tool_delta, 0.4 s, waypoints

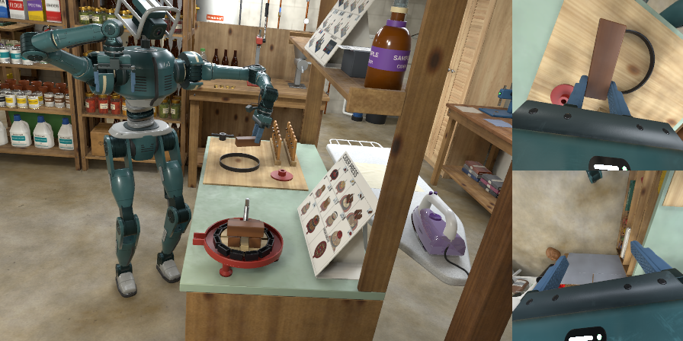R -479 389 1498, 0 100 0, 95 0 32, 110. L 56 631 1764, -21 98 -7, -33 0 94, 35. Base. Camera 798, 4 41 91, 100 -9 0

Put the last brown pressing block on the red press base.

R500500500500500500500 L527436505494499532465 B500500500
